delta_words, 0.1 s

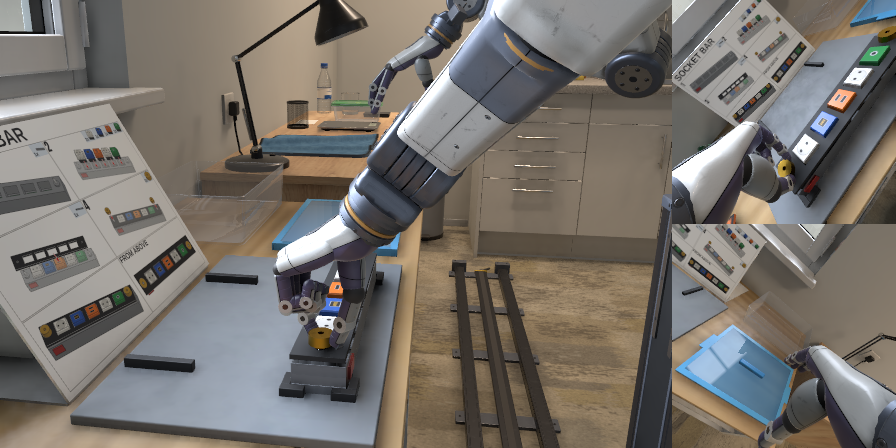R 134 132 1226, 0 100 0, -99 0 14, 96, tips 15 -12 123, 21 106 124, 4 106 125, -13 107 122, -28 104 102. L -13 293 597, -1 100 -2, 87 0 -49, 9, tips 12 -29 124, 20 -61 125, 7 -44 70, -10 -42 62, -22 -41 56. Base. Camera 368, 0 28 96, 100 0 0

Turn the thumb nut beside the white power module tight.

R right 0 L left 1 near 1 tipaway 0 close 9t498482496i502516495m500500499r500500499l500500500 B500500500
